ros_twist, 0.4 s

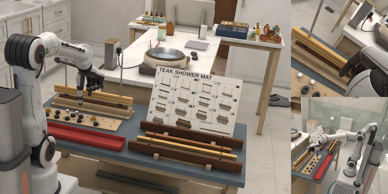R 568 44 131, 0 6 -100, 100 1 0, 55, tips 21 13 177, 22 118 178, 9 62 106, -14 57 94, -30 56 84. Base. Camera -880 -625 856, 88 23 -41, 28 -96 7

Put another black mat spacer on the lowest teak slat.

twist: {linear: {x: -0.095, y: -0.104, z: -0.136}, angular: {x: 0.44, y: 0.01, z: 0.01}}
gripper: {position: 0.031}
thumb: {thumb_x: 0.003, thumb_y: 0.037, thumb_z: -0.044}
index: {index_x: 0.005, index_y: -0.039, index_z: -0.053}
middle: {middle_x: 0.000, middle_y: 0.000, middle_z: 0.000}
ring: {ring_x: 0.000, ring_y: 0.000, ring_z: 0.000}
little: {little_x: 0.000, little_y: 0.000, little_z: 0.000}
cmd_vel: {linear: {x: 0.000, y: 0.000}, angular: {z: 0.000}}
